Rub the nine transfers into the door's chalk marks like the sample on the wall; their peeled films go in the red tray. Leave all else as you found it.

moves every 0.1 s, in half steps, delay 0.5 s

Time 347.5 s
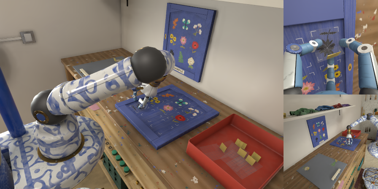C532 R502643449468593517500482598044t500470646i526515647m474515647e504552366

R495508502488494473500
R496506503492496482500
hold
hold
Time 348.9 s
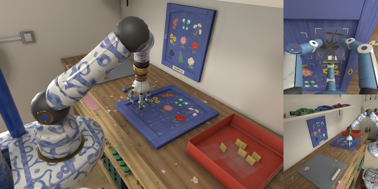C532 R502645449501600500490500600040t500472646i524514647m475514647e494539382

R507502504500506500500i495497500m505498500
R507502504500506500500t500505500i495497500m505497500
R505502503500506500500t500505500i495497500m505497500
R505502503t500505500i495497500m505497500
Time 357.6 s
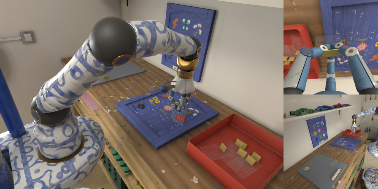C532 R547616397500600501500499600000t500493645i506501646m493504645e487536344

R575522434i476487481
R565542444
R543566467
R524582490
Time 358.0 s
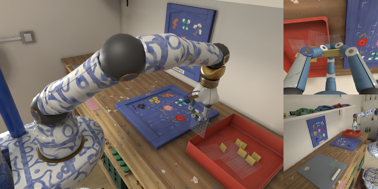C532 R562616383500600501500499600000t500493645i506501646m493504645e492544342

R519582508
R523574517
R529562523
R533552527m524486480
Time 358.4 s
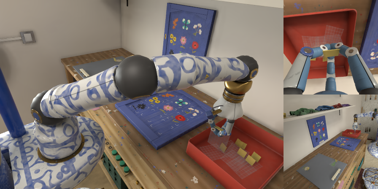C532 R575623371499600500500500600000t500493645i506501646m493504645e500554341

R537546529
R536542526
R523530517i475487480m523486481
Rt500518489
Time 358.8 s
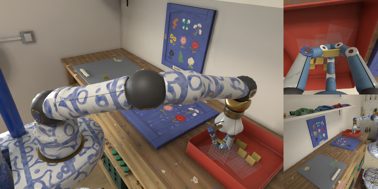C532 R580640374500600500500500600000t500493645i506502646m494504645e505563344

Rt500519488
hold
Rm522485482
Rt500510495i486493491m512492492
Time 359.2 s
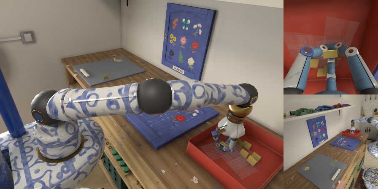C532 R586646379500600500499500600000t500492645i506501646m494505645e510572352

Rt500499500i499500500m501500500
Ri501500500m499500500
Rt500499500i501501500m499500500
Rt500499499i501501499m499500499
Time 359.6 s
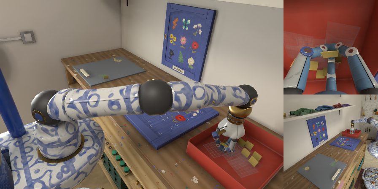C532 R586646379500600500499500600000t500493645i506501646m495505645e510572352

Rt500498499i502501499m498501499
Rt500491500i509506500m491504500
Rt500490501i512509501m487506501
Rt500491501i509508501m490504501
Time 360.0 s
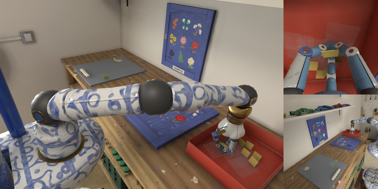C532 R586647379500600500499500600002t500490646i508502646m493506646e510572352

Rm494502501
hold
hold
R500496500e498498495
